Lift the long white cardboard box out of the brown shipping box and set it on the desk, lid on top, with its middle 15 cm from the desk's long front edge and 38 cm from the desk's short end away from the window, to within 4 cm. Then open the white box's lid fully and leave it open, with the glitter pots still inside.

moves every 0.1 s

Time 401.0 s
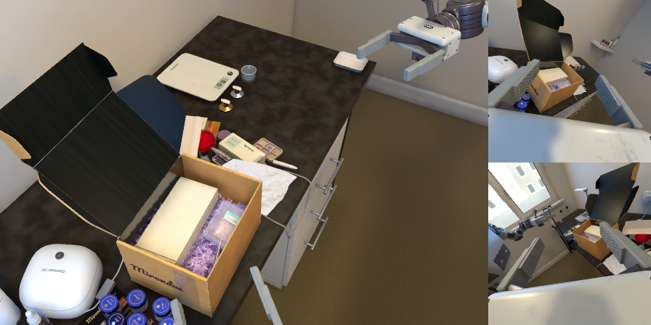C549 R564624415419507442444517581104e672637416 L492641313469507595592479532104e531655188

R501499499 L501499499
hold
R500500499
R499500499499500501500
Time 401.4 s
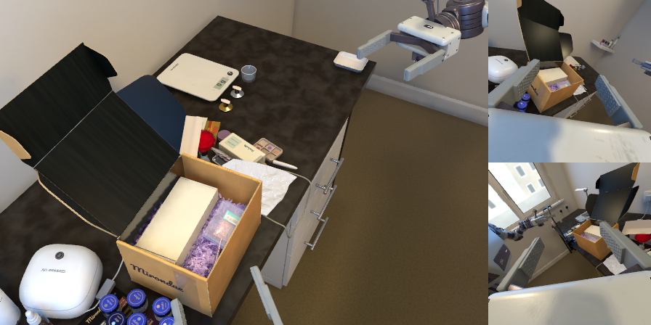C549 R564624415419507442444518581104e672637416 L492641313469507595592479532104e531655188

R498501500498500501500
R497501500497499501500e494506502
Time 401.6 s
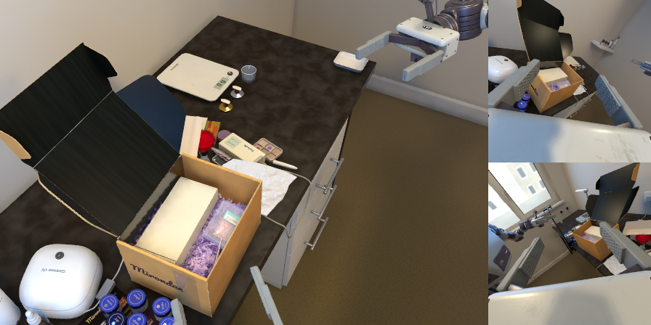C549 R563624415419506442443518580104e672638416 L492641313469507595592479532104e531655188

R496502500497499502500e493508502
R494503501496499502500e492509502 L500500499
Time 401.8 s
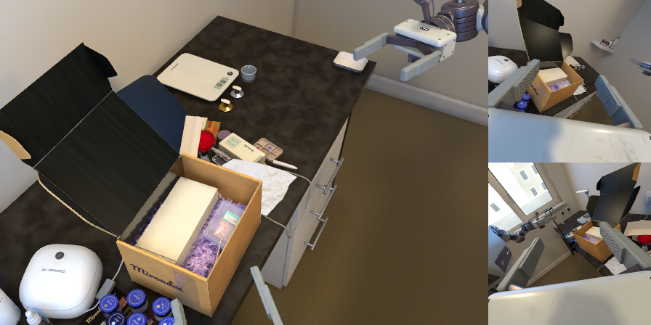C549 R562625416419503441442519579104e670639417 L492641313469507595592479532104e531654188

R493504501495499502500e492509502
R492504500494498502500e489510503
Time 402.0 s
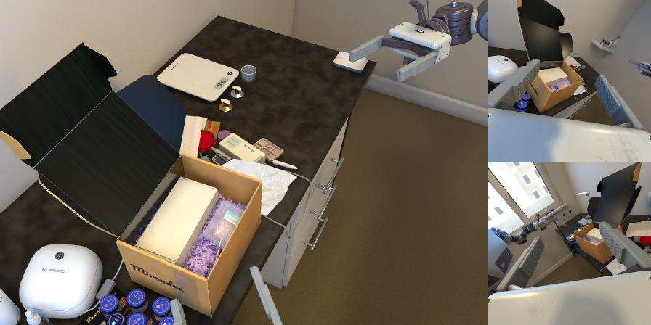C549 R561626416420500440442522578104e669641417 L492641313469507595592479532104e531655188

R490505499494498503500e487512504
R488506499494497503500e485512504
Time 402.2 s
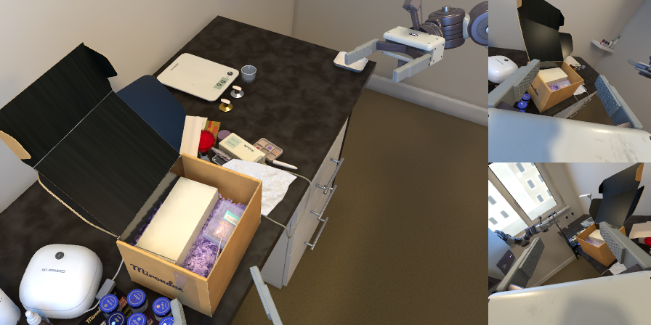C549 R559626416421497439440524577104e666644417 L492641313469507595592479532104e531655188

R486506498494497503500e483512505
R483506497493496503500e481511505
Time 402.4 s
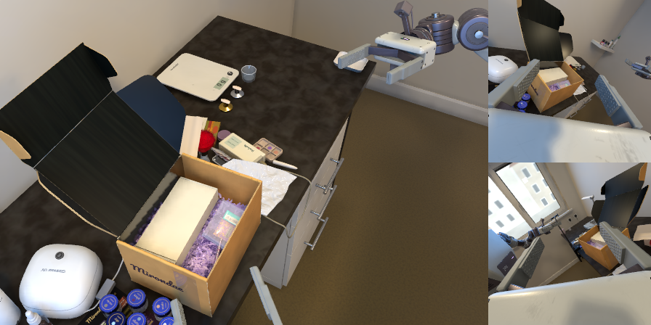C549 R556628416423492437437526574104e663646418 L492641313469507595592479532104e531655188

R481507495493496503500e479512506
R479507494493495502500e477511506
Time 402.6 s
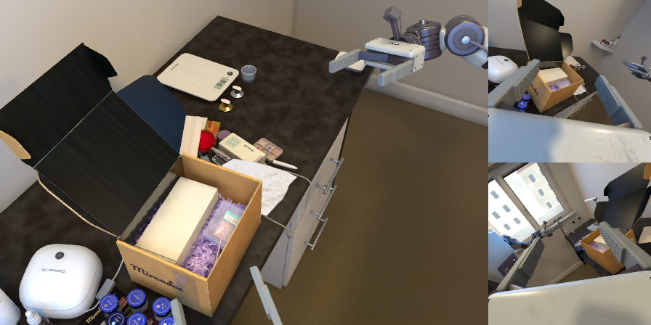C549 R552630415425487435435528570104e658648419 L492641313469507595592479532104e531655188

R477507492494495502500
R476506491494494502500
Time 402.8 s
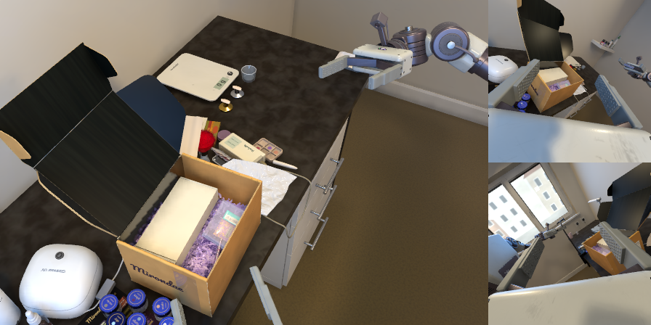C549 R548631414427484434432530567104e653650421 L492641313469507595592479532104e531655188

R474506488495494501500
R472506486495493501500
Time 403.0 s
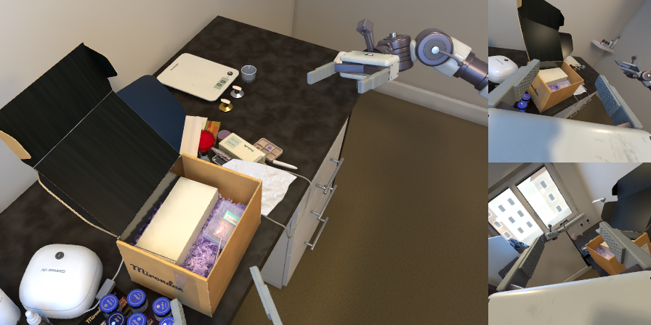C549 R543632412431480431429532562104e647652422 L492641313469507595592479532104e531655188

R469507483496493501500e467503508
R466509481497492500500
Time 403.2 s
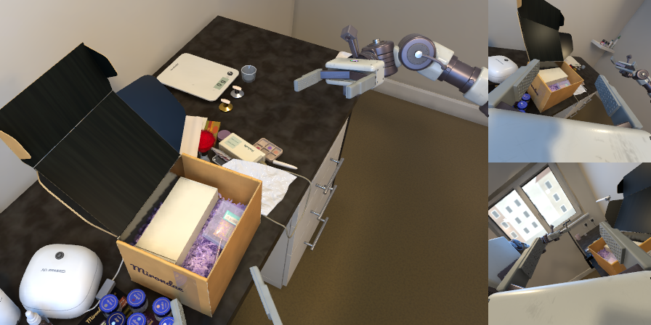C549 R535634408435476427424534556104e640653424 L492641313469507595592479532104e531655188

R463510479499493499500
R459512475500493499500
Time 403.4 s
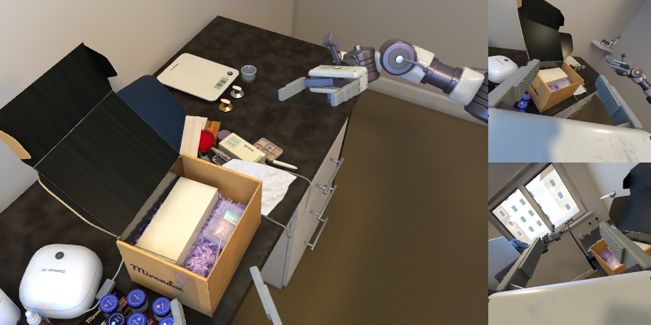C549 R527636404440475424422535551104e632653425 L491641313469507595592479532104e531655188

R455514469502493498500
R452515463505493498500
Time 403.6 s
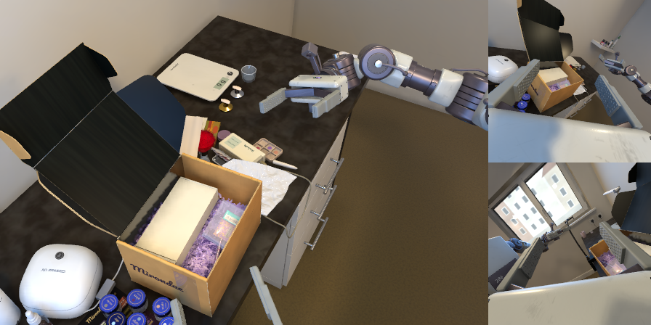C549 R518639398444476421419535547104e621653426 L491641313469507595592479532104e531655188

R451515458508492497500
R452515454511492497500
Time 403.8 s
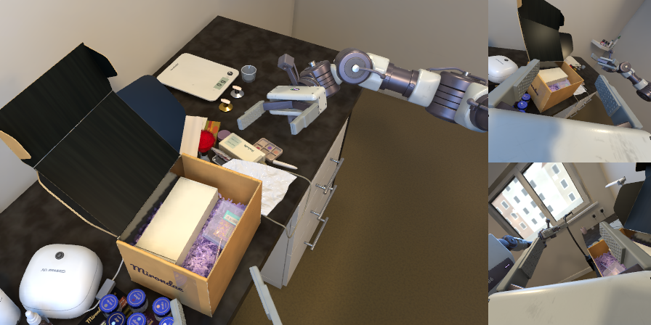C549 R508643390448481417417534544104e609652425 L491641313469507595592479532104e531655187

R455515453514492497500
R459515453516492497500
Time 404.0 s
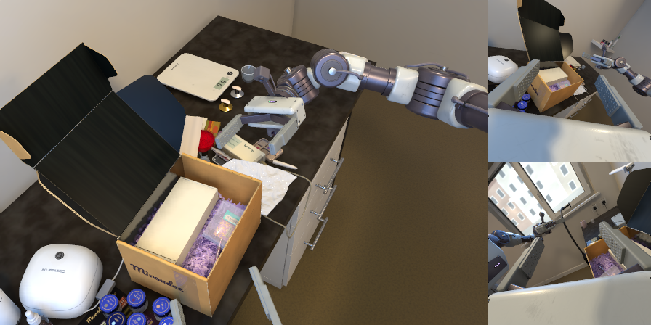C549 R501645382452487413415533542104e597648424 L491641313469507595592479532104e531655187

R463514457519492498500
R468514462521492499500
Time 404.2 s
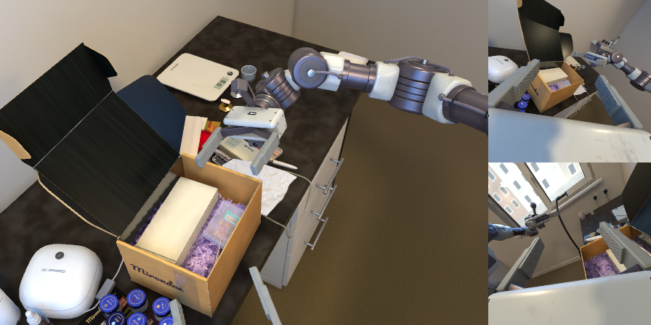C549 R491649371458501409413528540104e586642423 L491641313469507595592479532104e531655187

R473513469523493499500
R477512477524494499500
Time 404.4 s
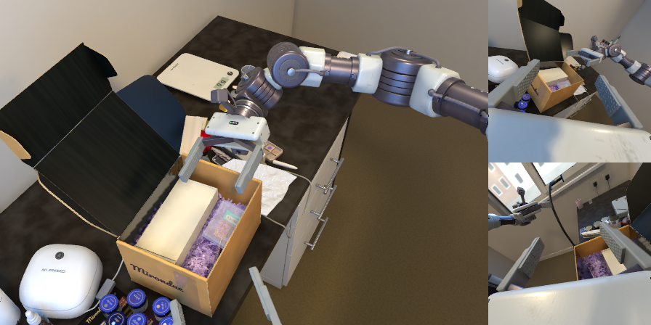C549 R485652364464516408411522539104e576633420 L491641313469507595592479532104e531655187

R480510485525495500500
R483508493525495500500
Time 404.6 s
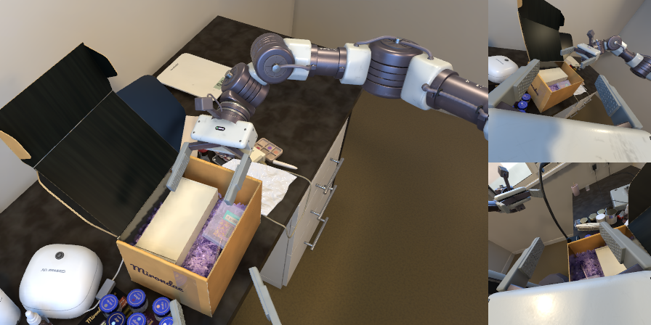C549 R480654361467531411409515539104e569625417 L491641313469507595592479532104e531655187

R485505501525496501500
R486501507524497501500
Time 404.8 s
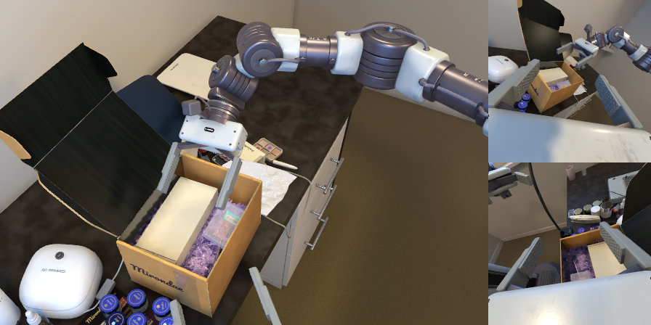C549 R477656360470546417408508538104e563616413 L491641313469507595592479532104e531654187

R488498511523498502500e482458482
R489495515521499502500
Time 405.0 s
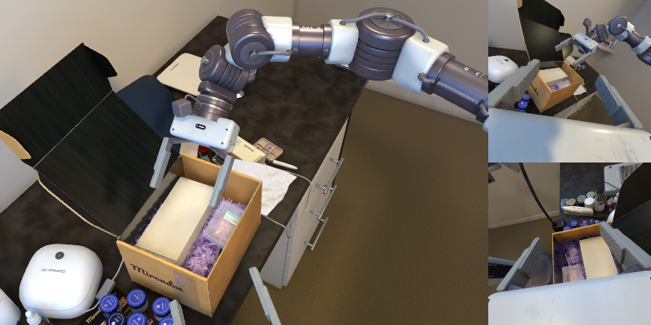C549 R473656362471559425407500537104e560607410 L491641313469507595592479532104e531654187

R491493517520499502500
R492491518518500502500
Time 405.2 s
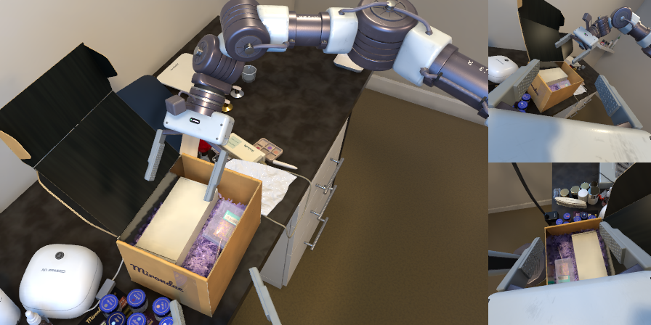C549 R471654366470568433407494536104e557600406 L491641313469507595592479532104e531654187

R494490516515500502500
R496491515512500502500
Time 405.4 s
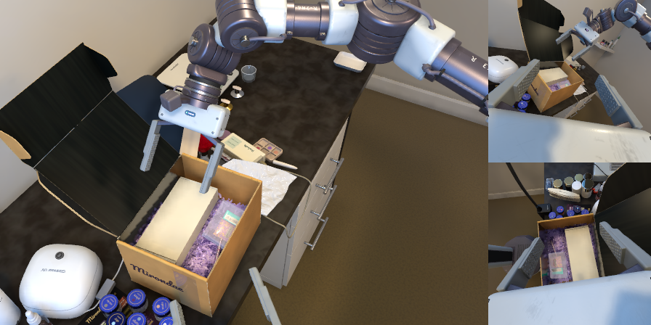C549 R469652369469575441407488535104e556595404 L491641313469507595592479532104e531654187

R497491512510500501500
R499493510508500501500
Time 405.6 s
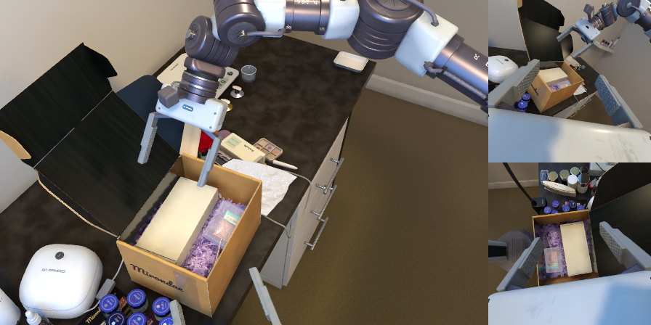C549 R468651372468579447407485533104e555591402 L491641313469507595592479532104e531654187

R500495506505500501500
hold
